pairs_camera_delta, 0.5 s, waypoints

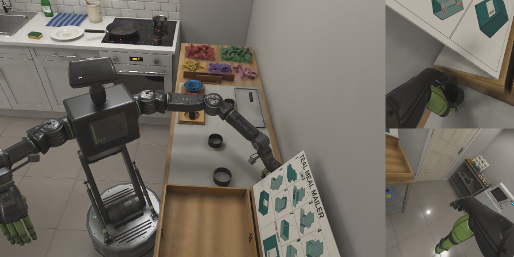R -512 291 868, -5 72 69, 53 60 -60, 96, tips 15 -12 123, 21 106 124, 4 106 125, -13 107 122, -28 104 102. L 373 260 1346, -4 73 68, -77 -45 44, 45, tips 15 -16 124, 21 -77 125, 4 -76 125, -12 -70 121, -28 -72 109. Base. Camera 1140, 5 -72 -69

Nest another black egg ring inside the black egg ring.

R: position x=+0 y=+0 z=+0 rotation rx=+0.0 ry=+0.1 rz=+0.0 | L: position x=+2 y=-31 z=-28 rotation rx=+0.1 ry=-0.3 rz=+0.2 grip=-15 thumb thumb_x=+1 thumb_y=-13 thumb_z=-2 index index_x=+0 index_y=+8 index_z=-1 middle middle_x=+0 middle_y=+6 middle_z=-1 ring ring_x=+0 ring_y=+0 ring_z=+0 little little_x=+0 little_y=+0 little_z=+0 | base forward=+0 left=+0 turn_left=+0.0
